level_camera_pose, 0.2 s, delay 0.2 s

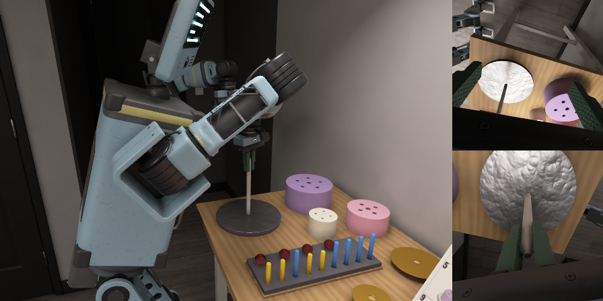R 76 414 1015, 0 100 0, -71 0 -70, 13. L 14 304 1291, 6 99 -15, 93 0 36, 110. Base. Camera 1478, 0 33 95, 100 1 0
R519603504500600500429500430013 L504576573506599485593500536110 B500500500

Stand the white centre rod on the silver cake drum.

R519605504500600500428500431024
